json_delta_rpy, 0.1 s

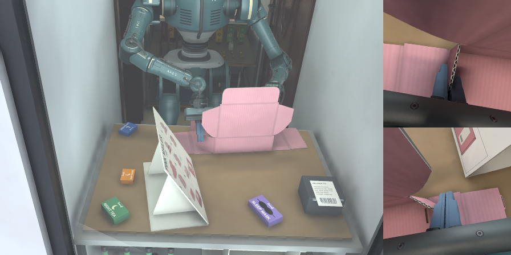R 580 -36 873, 59 2 -81, 4 -100 0, 0. L 552 254 832, 42 -2 -91, -5 -100 0, 2. Base. Camera 1785 -224 1769, -82 10 -57, 10 99 4

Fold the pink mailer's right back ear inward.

{"right": {"position": {"x": -6.7, "y": 10.7, "z": 0.0}, "rotation": {"roll": 0.0, "pitch": 2.0, "yaw": 0.0}, "grip": 0.05}, "left": {"grip": 0.00}}
